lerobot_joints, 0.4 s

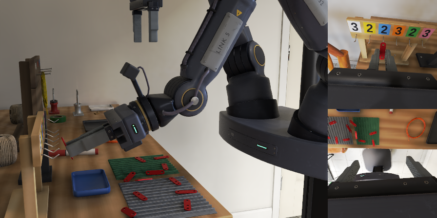R joints -26 18 0 85 -18 86 29, 429 -119 320, 0 0 -100, 0 -100 0, 110. L joints -16 49 -20 105 -3 -39 -3, 662 158 123, 92 -11 -37, -11 -99 0, 13. Torso joints 498. Camera 748 782 303, -38 -91 -18, -92 38 0
{"right_j1.pos": -26.0, "right_j2.pos": 18.1, "right_j3.pos": 0.0, "right_j4.pos": 85.5, "right_j5.pos": -18.0, "right_j6.pos": 85.8, "right_j7.pos": 28.8, "right_grip.pos": 100, "left_j1.pos": -16.1, "left_j2.pos": 49.3, "left_j3.pos": -20.4, "left_j4.pos": 104.7, "left_j5.pos": -3.4, "left_j6.pos": -39.1, "left_j7.pos": -3.1, "left_grip.pos": 11, "t1.pos": 498.2}

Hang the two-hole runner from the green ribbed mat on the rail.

{"right_j1.pos": -26.0, "right_j2.pos": 18.1, "right_j3.pos": 0.0, "right_j4.pos": 85.5, "right_j5.pos": -18.0, "right_j6.pos": 85.8, "right_j7.pos": 28.8, "right_grip.pos": 100, "left_j1.pos": -15.9, "left_j2.pos": 50.0, "left_j3.pos": -20.2, "left_j4.pos": 103.7, "left_j5.pos": -3.3, "left_j6.pos": -38.9, "left_j7.pos": -3.1, "left_grip.pos": 10, "t1.pos": 498.2}
